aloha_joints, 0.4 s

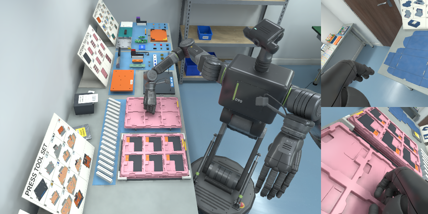R joints 104 136 -121 112 112 -53 -72, 154 -499 23, 3 2 -100, 82 57 3, 4, tips 17 34 106, 18 62 107, 6 43 74, -10 41 66, -22 39 60. L joints 110 18 -53 56 57 -103 28, 604 165 488, 0 0 -100, -100 0 0, 96, tips 15 12 123, 21 -106 124, 4 -106 125, -13 -107 122, -28 -104 102. Torso joints 291. Base. Camera 1109 106 1095, -64 -37 -67, -53 85 4
[1.918, 0.310, -0.926, 0.980, 0.991, -1.800, 0.494, 1.00, 0.015, 0.012, 0.123, 0.021, -0.106, 0.124, 0.004, -0.106, 0.125, -0.013, -0.107, 0.122, -0.028, -0.104, 0.102, 1.813, 2.367, -2.118, 1.959, 1.947, -0.923, -1.250, 0.04, 0.017, 0.034, 0.106, 0.018, 0.062, 0.107, 0.006, 0.043, 0.074, -0.010, 0.041, 0.066, -0.022, 0.039, 0.060, 0.291, 0.000, 0.000, 0.000]

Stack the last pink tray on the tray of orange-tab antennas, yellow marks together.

[1.918, 0.310, -0.925, 0.981, 0.991, -1.800, 0.494, 1.00, 0.015, 0.012, 0.123, 0.021, -0.106, 0.124, 0.004, -0.106, 0.125, -0.013, -0.107, 0.122, -0.028, -0.104, 0.102, 1.816, 2.368, -2.124, 1.958, 1.947, -0.921, -1.253, 0.00, 0.018, 0.038, 0.104, 0.019, 0.055, 0.105, 0.006, 0.043, 0.070, -0.010, 0.041, 0.063, -0.021, 0.040, 0.056, 0.291, 0.000, 0.000, 0.000]
